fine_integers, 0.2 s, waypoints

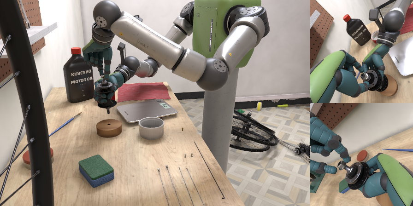R 594 198 143, 16 95 -26, 96 -21 -18, 2, tips 15 37 123, 23 53 124, 3 56 124, -10 43 55, -23 42 50. L 595 190 221, -2 -3 -100, -20 98 -2, 14, tips 15 -27 124, 15 -68 125, 6 -44 74, -10 -40 66, -21 -39 60. Camera 743 1043 469, -33 -86 -38, -93 36 0
59361,19797,14301,-16261,-11257,-10603,212,1493,3715,12257,2285,5258,12418,270,5597,12417,-986,4332,5525,-2260,4156,5016,59495,18972,22137,3125,-30997,407,1417,1508,-2654,12424,1517,-6772,12541,614,-4370,7423,-987,-4003,6573,-2144,-3898,5961

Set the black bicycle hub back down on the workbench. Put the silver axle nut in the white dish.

59352,19783,14335,-16271,-11264,-10598,0,2106,6076,11255,2050,4038,11901,468,4384,11708,-992,4344,5526,-2152,4135,5090,59585,18887,22035,3110,-30805,253,866,1559,-3167,12324,1563,-6288,12441,572,-4376,7343,-989,-4005,6478,-2108,-3887,5885
